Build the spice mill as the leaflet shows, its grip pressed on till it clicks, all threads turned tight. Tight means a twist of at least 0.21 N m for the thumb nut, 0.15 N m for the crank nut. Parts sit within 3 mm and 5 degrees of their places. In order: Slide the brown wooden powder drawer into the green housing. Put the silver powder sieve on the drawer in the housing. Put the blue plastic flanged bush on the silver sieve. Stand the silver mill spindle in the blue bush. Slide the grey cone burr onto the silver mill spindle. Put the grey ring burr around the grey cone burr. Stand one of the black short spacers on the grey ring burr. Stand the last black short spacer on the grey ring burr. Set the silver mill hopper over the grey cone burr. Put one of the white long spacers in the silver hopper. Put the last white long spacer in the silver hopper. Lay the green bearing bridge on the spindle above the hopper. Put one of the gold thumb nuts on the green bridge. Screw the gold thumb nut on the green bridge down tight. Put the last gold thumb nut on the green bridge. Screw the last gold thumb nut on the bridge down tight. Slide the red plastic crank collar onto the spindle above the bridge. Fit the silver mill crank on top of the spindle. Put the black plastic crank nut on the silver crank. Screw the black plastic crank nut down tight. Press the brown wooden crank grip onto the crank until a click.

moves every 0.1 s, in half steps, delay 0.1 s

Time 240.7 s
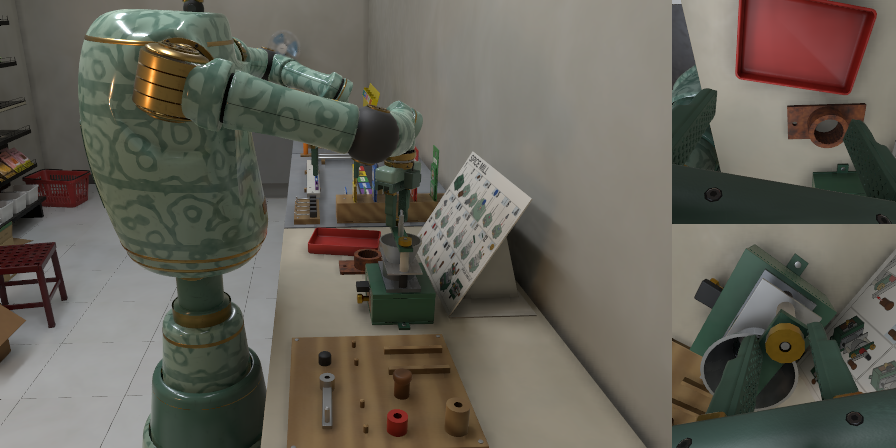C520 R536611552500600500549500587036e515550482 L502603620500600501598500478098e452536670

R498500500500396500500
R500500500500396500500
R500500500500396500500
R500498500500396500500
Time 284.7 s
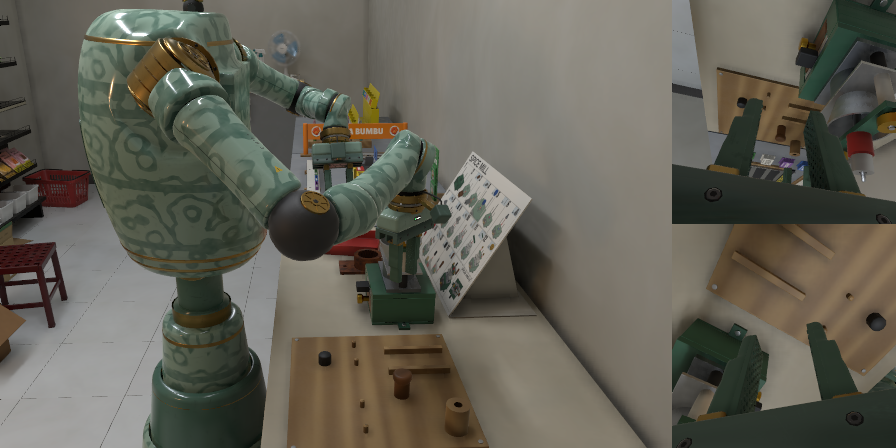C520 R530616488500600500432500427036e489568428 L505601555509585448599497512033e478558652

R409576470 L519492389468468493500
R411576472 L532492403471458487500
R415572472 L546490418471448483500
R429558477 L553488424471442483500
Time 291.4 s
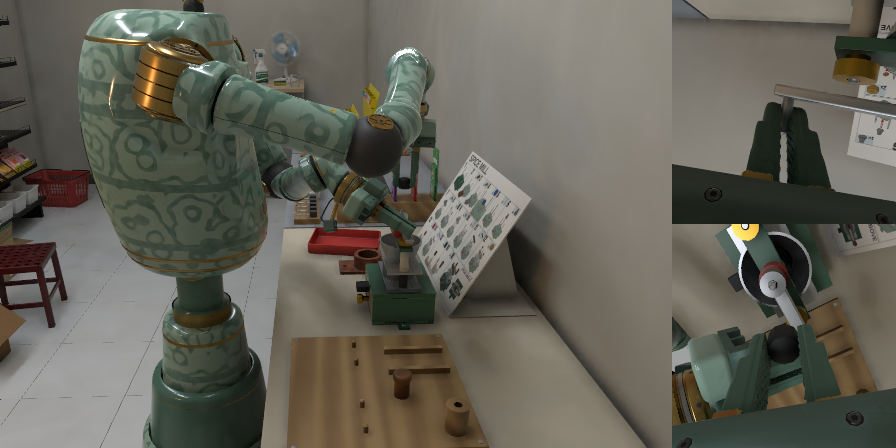C520 R536585533499600500598501478022e515550467 L539601512582547468537498593007e468598593

R500548510e484544511
R498524500
hold
hold
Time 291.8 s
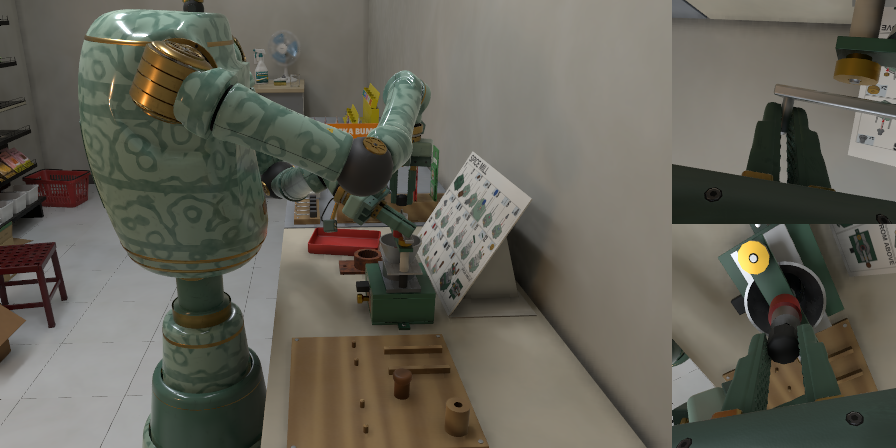C520 R536595537500600501598500478022e512558471 L539601512582547468537498593007e468598593

R500500500
R500504498
R500512498498500500500
R500514498
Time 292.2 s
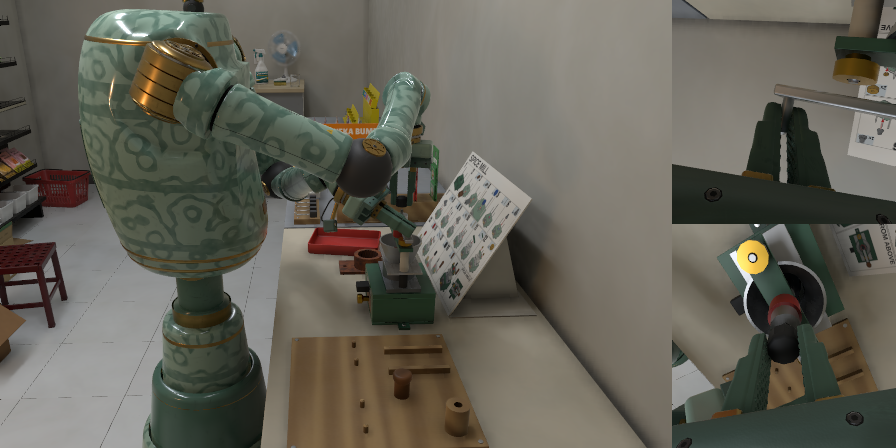C520 R536596537500600500598500478022e512559471 L539601512582547468537498593007e468598593

R500514498
R500510498
R500504500
hold
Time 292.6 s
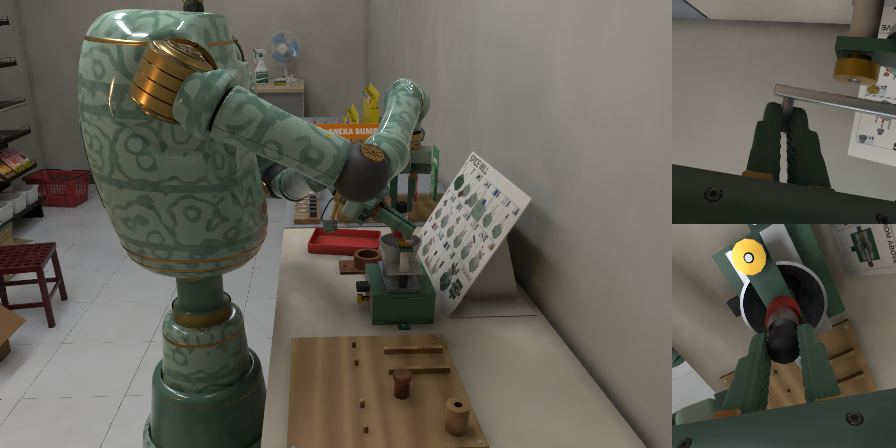C520 R536598537500600500598500478022e511561471 L539601512582547468537498593007e468598593

hold
R500504500
R500508500
hold
hold
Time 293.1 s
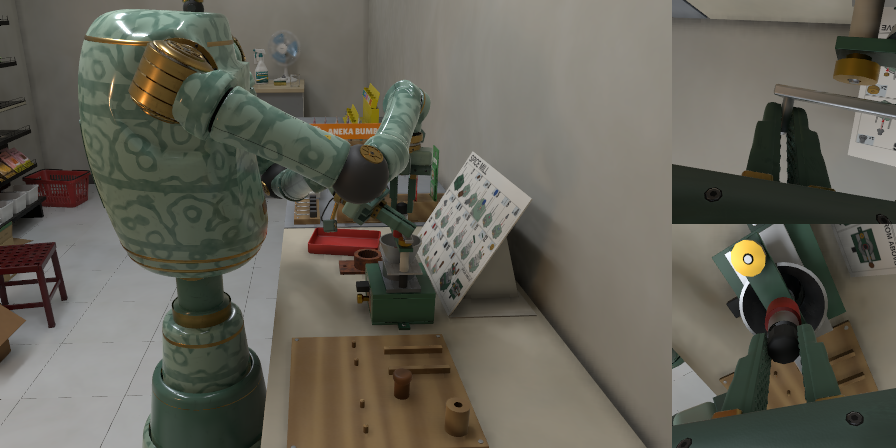C520 R536599537500600500598500478022e511561471 L539601512582547468537498593007e468598593

R500502500500546500500
R500502500500590500500
R500502500500606500500e508482490
R500500500500608500500
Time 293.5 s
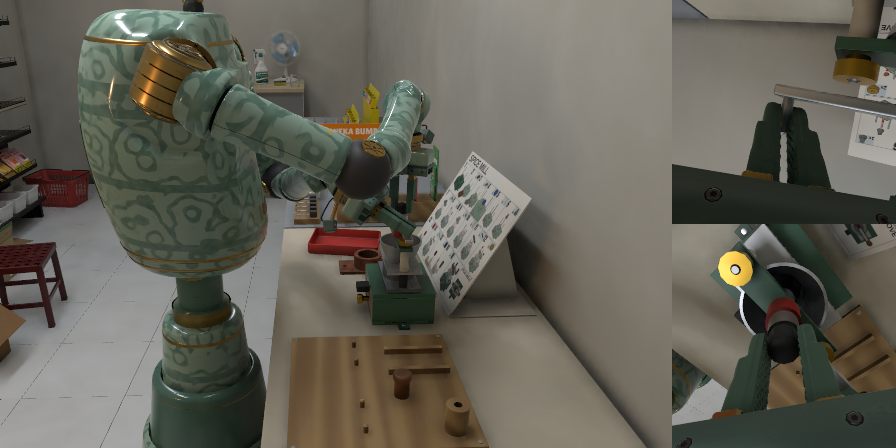C520 R536599537499600500580500439022e513558470 L539601512582547468538498593007e468598593

R500500500500608498500
R500500500500608498500
R500500500500606500500e506480494
R500500500500606500500
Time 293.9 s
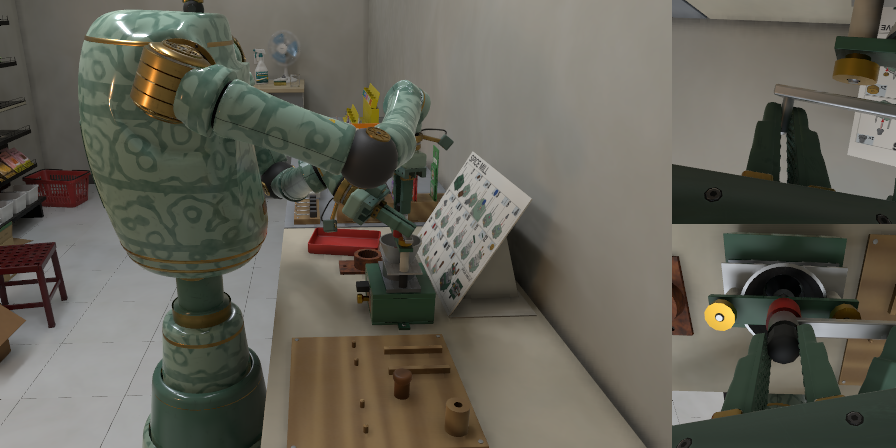C520 R537599537500600501511501401022e515553468 L539601512582547468537498593007e468598593

R500500500500608500500
R500500500500608500500
R500500500500606500500e506480498
R500500500498606500500
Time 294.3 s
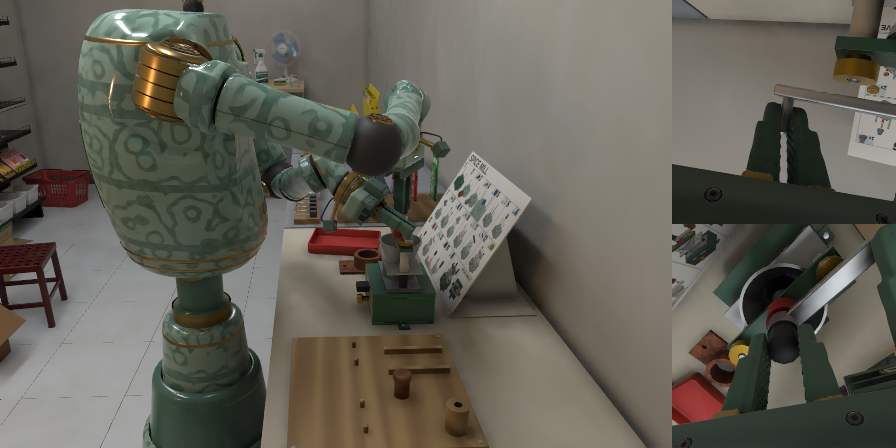C520 R537599537500600501444500417022e516548467 L539601512582547468537498593007e468598593

R500500500498608500500
R500500500500608500500
R500500500500606500500e504480498
R500500500500606500500
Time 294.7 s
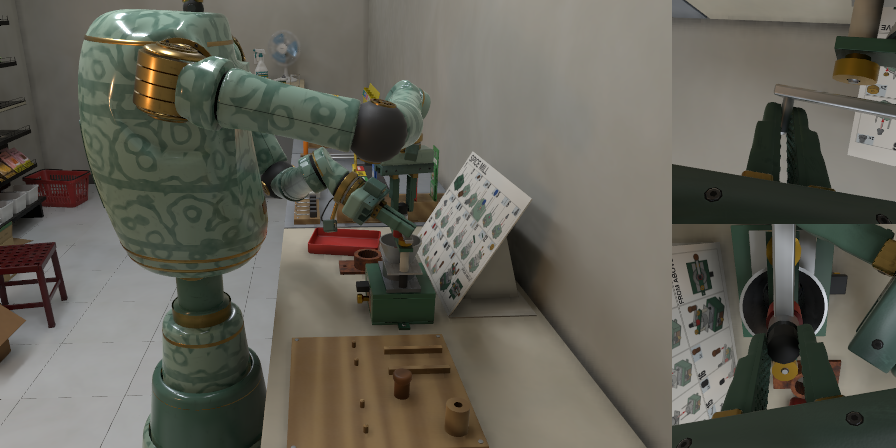C520 R537599537500600501400500494022e517542467 L539601512582547468537498593007e468598593

R500500500500606498500
R500500500500608498500
R500500500500608500500
R500500500498606500500
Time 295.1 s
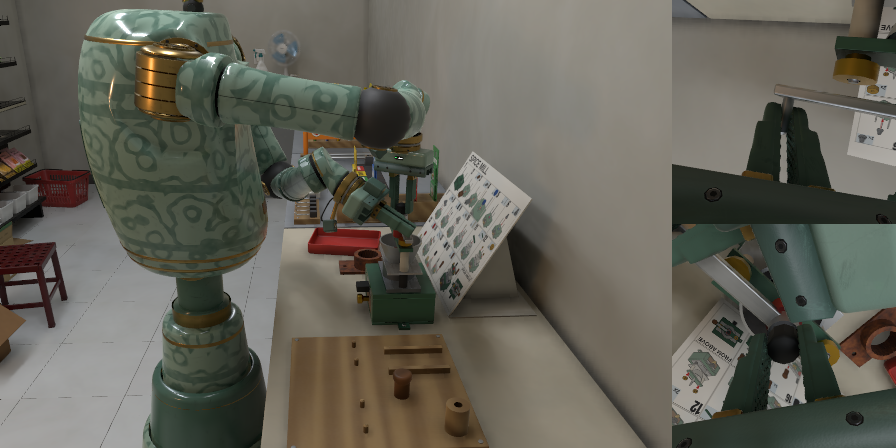C520 R537599537500600501427499568022e518536467 L539601512582547468537498593007e468598593

R500500500498606500500e502480504
R500500500498606498500
R500500500498608498500
R500500500498608500500
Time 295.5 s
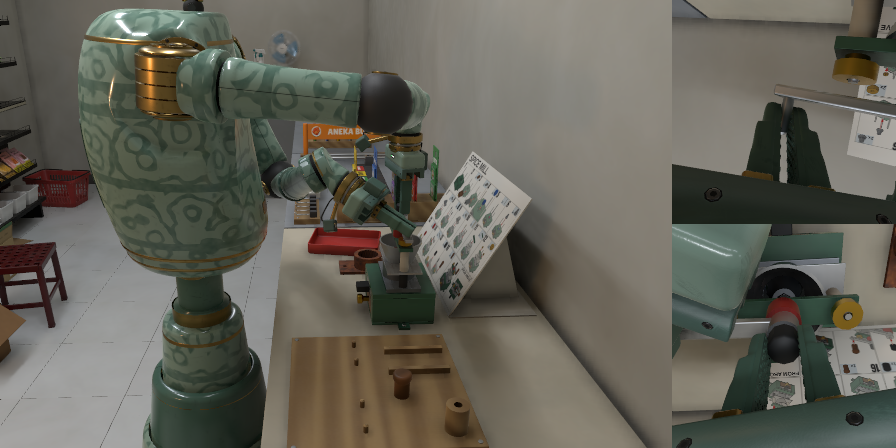C520 R537599537501600501498499600022e519531468 L539601513582547468537498593007e468598594

R500500500498606500500
R500500498498598500500
R498500498500562500500
R498500500500522500500
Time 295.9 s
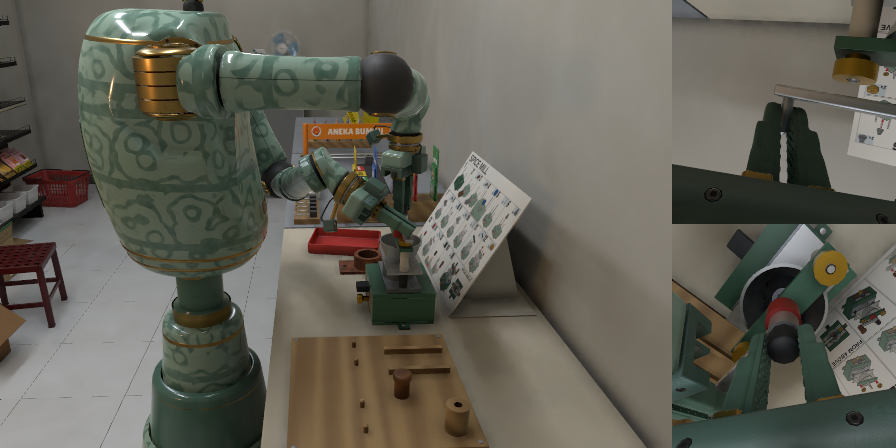C520 R537599537501600500562499579022e519526469 L539601513582547468537498593007e468598594

R500500500498504500500
hold
hold
R498500500500500500510
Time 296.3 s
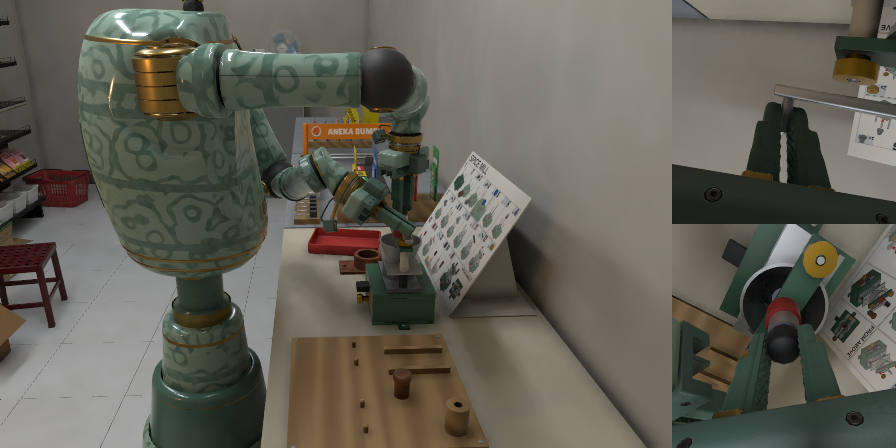C520 R537599537501600500569500572022e519525469 L539601513582547468537498593007e468598593

hold
R500500500
hold
R500500500500492500500
